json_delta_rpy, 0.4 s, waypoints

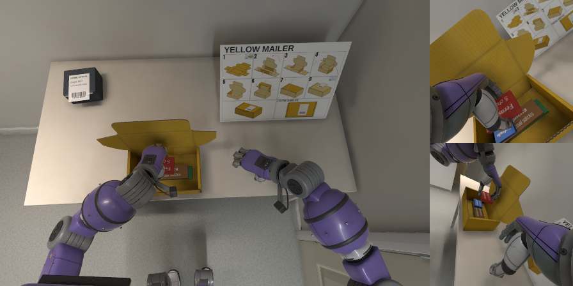R 478 -270 949, 6 7 -100, 64 76 9, 60, tips 15 10 125, 22 84 126, 4 84 126, -12 85 122. L 517 -5 931, 1 0 -100, -100 10 -1, 50, tips 15 -15 124, 21 -80 125, 4 -80 125, -13 -80 122. Base. Camera 316 -150 1721, 32 -3 -95, -6 -100 1

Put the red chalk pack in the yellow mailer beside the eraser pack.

{"right": {"position": {"x": 0.0, "y": 0.1, "z": -0.2}, "rotation": {"roll": 0.1, "pitch": 0.0, "yaw": 0.0}, "thumb": {"thumb_x": 0.1, "thumb_y": 0.2, "thumb_z": 0.0}, "index": {"index_x": 0.0, "index_y": 0.2, "index_z": 0.0}, "middle": {"middle_x": 0.0, "middle_y": 0.2, "middle_z": 0.0}, "ring": {"ring_x": 0.0, "ring_y": 0.2, "ring_z": 0.0}}, "left": {"position": {"x": 2.6, "y": -33.5, "z": -59.8}, "rotation": {"roll": 0.1, "pitch": 0.6, "yaw": 5.3}, "grip": 0.36, "thumb": {"thumb_x": 2.1, "thumb_y": -34.8, "thumb_z": -9.9}, "index": {"index_x": -0.1, "index_y": 19.9, "index_z": -4.1}, "middle": {"middle_x": 0.6, "middle_y": 12.3, "middle_z": -2.5}, "ring": {"ring_x": 0.7, "ring_y": 5.5, "ring_z": -1.3}}, "base": {"forward": 0.1, "left": 0.1, "turn_left": 0.0}}
